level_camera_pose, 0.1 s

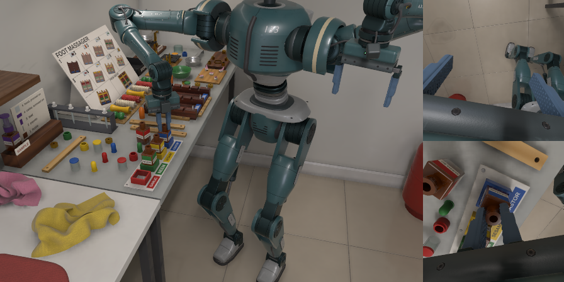R -163 672 1154, -1 100 0, 92 1 38, 20. L 357 380 811, 0 100 0, -82 0 57, 110. Base. Camera 753, 0 53 85, 100 -1 0
R459668539499600500592501538020 L589595453500600500418500557110 B500500500

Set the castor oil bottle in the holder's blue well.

R459668539499600500592500538048
